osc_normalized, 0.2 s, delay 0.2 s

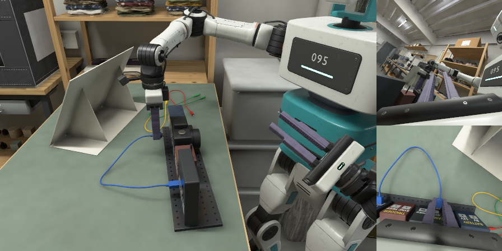R 505 -258 84, 0 0 -100, -29 -96 0, 19. L 307 62 242, 37 -84 39, -82 -10 56, 26. Base. Camera 732 457 549, -37 -78 -51, -90 43 1

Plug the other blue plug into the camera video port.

[-0.001, 0.030, -0.013, 0.000, 0.000, 0.000, 1.00, 0.000, 0.000, 0.000, 0.000, 0.000, 0.000, 0.60, 0.000, 0.000, 0.000]
